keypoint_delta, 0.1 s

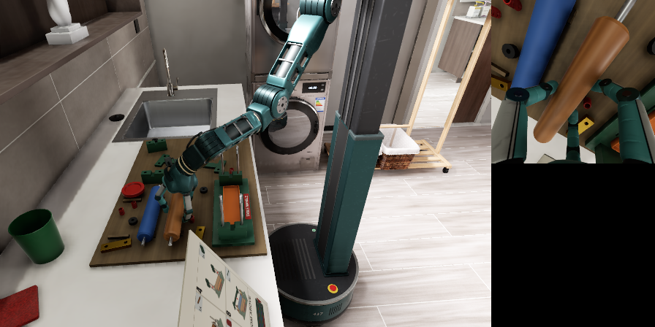R -214 616 672, -18 98 -1, 98 18 7, 58, tips 0 -36 153, 33 19 153, -33 19 153. Base. Camera 672, -1 56 83, 100 2 0

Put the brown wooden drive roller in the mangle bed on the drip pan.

R501482500514503501486498499t500507498i498499498m503498499 B500500500
